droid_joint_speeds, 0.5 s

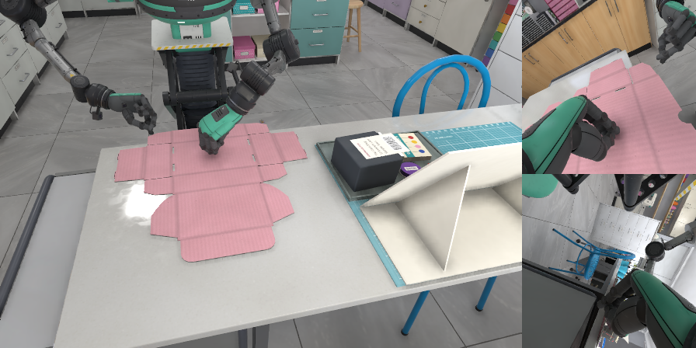R joints -2 72 -28 117 -31 29 -4, 403 -156 744, 80 45 -40, -49 87 0, 0, tips 15 48 117, 26 48 125, 4 46 125, -10 42 60, -22 40 54. L joints 54 12 -33 71 63 -82 -43, 562 17 767, -13 -5 -99, -27 96 -1, 0, tips 15 -44 119, 25 -49 125, 5 -46 123, -10 -42 60, -21 -41 54. Torso joints 190. Base. Camera 1272 -10 1284, -74 16 -65, 20 98 2

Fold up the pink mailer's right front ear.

[0.03, -0.02, -0.03, -0.02, -0.04, 0.00, 0.01, 1.00, 0.000, 0.000, 0.000, 0.000, 0.000, 0.000, 0.000, -0.002, -0.001, 0.000, 0.000, 0.000, 0.000, 0.000, 0.000, 0.00, 0.00, 0.00, 0.00, 0.00, 0.00, 0.00, 1.00, 0.002, 0.002, -0.003, 0.000, 0.000, 0.000, -0.002, -0.001, 0.001, 0.000, 0.000, 0.000, 0.000, 0.000, 0.000, 0.000, 0.000, 0.000, 0.000]
